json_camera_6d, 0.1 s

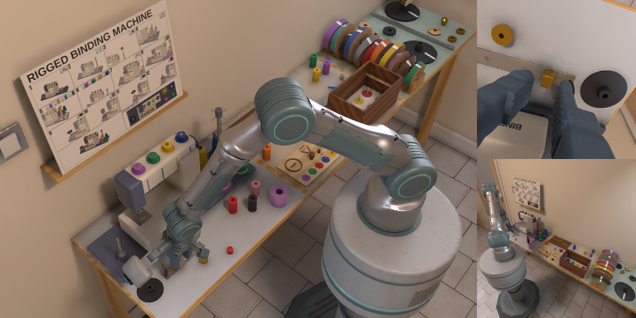R -172 280 1449, -16 56 82, -67 55 -50, 25. Base. Camera 1341, 0 -68 -74
{"arm": {"position": [-0.172, 0.280, 1.449], "rotation": [0.726, 0.626, -0.285, -0.670, 0.547, -0.502], "gripper": 0.025}, "base": [0.000, 0.000, 0.000]}

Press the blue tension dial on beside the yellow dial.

{"arm": {"position": [-0.173, 0.286, 1.458], "rotation": [0.726, 0.626, -0.285, -0.669, 0.548, -0.502], "gripper": 0.025}, "base": [0.000, 0.000, 0.000]}
